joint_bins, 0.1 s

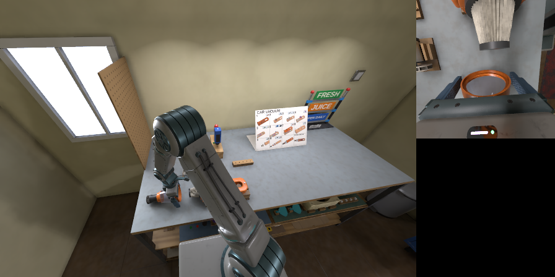R joints -36 38 1 119 -14 29 -40, 409 233 808, 0 -13 -99, -100 1 0, 110. Torso joints 508. Base. Head -10 40. Camera 7 136 1529, 75 -13 -64, -17 -99 0

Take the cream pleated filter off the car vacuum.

128 128 128 128 128 128 128 255 128 128 128 128 128 128
